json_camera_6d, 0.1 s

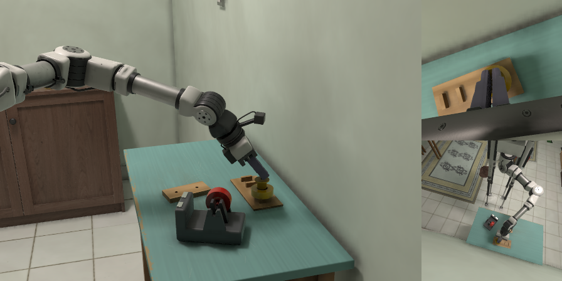R 133 83 1292, 61 72 34, 12 34 -93, 4. Camera 608, -3 -94 -35
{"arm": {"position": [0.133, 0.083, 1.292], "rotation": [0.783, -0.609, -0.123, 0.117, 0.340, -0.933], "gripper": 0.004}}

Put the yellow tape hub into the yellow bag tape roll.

{"arm": {"position": [0.133, 0.095, 1.297], "rotation": [0.783, -0.609, -0.124, 0.118, 0.341, -0.933], "gripper": 0.000}}
